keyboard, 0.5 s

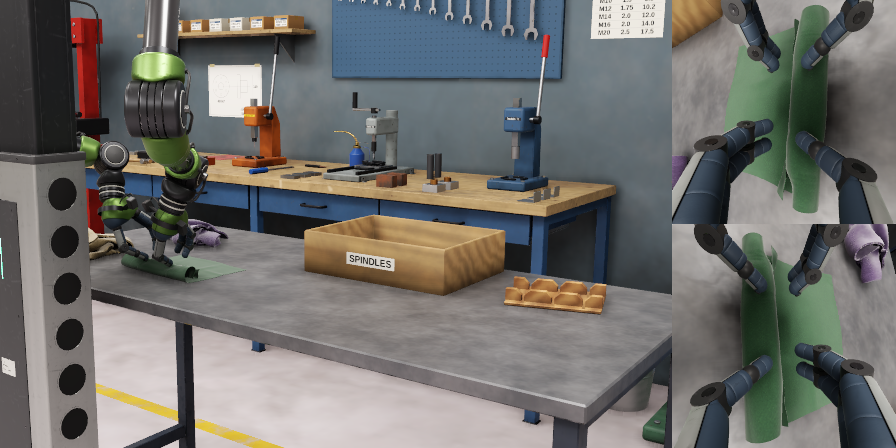R -372 410 1913, -3 80 60, 58 -47 66, 24, tips 0 -21 146, 12 20 147, -12 20 147. L -445 410 1977, 60 80 4, -58 47 -66, 24, tips 0 21 146, 12 -20 147, -12 -20 147. Base. Camera 458, 0 17 99, 100 0 0

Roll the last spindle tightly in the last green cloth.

R> d2 r2 w5 i8 l7 L> d5 r2 w2 i8 l7 x1
